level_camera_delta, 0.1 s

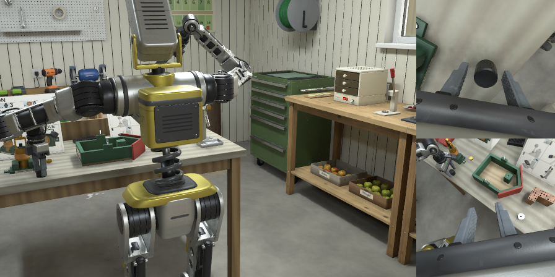R -197 154 1649, -64 74 20, 30 0 95, 32. L -679 557 1554, 0 100 0, 69 0 -72, 58. Base. Camera 580, 0 27 96, 100 1 0

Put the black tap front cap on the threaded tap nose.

L500500500500500500460 B500500500
